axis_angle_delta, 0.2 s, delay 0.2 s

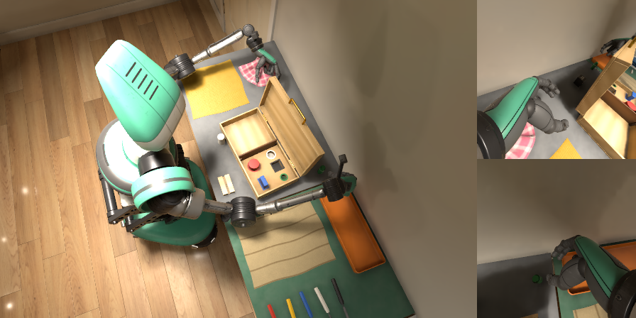R 707 -314 114, 8 57 -82, 87 -44 -22, 38, tips 15 20 124, 24 73 125, 7 74 125, -10 40 66, -22 39 60. L 614 189 107, -40 -69 -61, -90 40 13, 60, tips 15 -9 124, 24 -84 125, 6 -84 125, -10 -40 66, -22 -39 59. Base. Camera 210 -546 1230, 13 35 -93, 94 -34 0

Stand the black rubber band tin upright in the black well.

right position: 0.1 0.0 -0.2; rotation: 0.04 0.98 0.21 0.1; thumb: 0.0 0.0 0.0; index: 0.0 -0.1 0.0; ring: 0.0 0.0 0.0; little: 0.0 0.0 -0.1
left position: 2.4 -4.5 -1.8; rotation: -0.32 0.81 0.49 5.6; thumb: 0.0 0.0 0.0; middle: 0.0 0.0 0.0; ring: 0.0 0.0 -0.1; little: 0.0 0.0 -0.1
base: 0.0 0.0 0.0
